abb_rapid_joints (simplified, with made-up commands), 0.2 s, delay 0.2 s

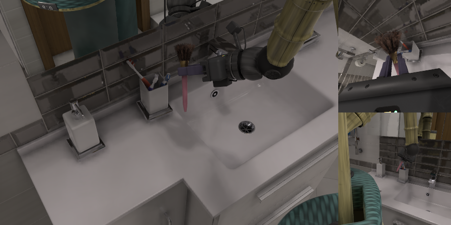R joints 68 43 0 124 -63 -57 42, 404 -411 229, 87 -18 -45, -39 -81 -43, 17. Torso joints 850. Camera 322 231 833, 12 -63 -76, -98 -19 0
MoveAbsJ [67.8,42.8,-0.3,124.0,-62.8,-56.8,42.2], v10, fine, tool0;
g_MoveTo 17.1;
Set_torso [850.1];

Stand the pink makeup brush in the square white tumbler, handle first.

MoveAbsJ [73.1,49.5,0.4,109.1,-75.7,-67.4,42.0], v300, fine, tool0;
g_MoveTo 0.0;
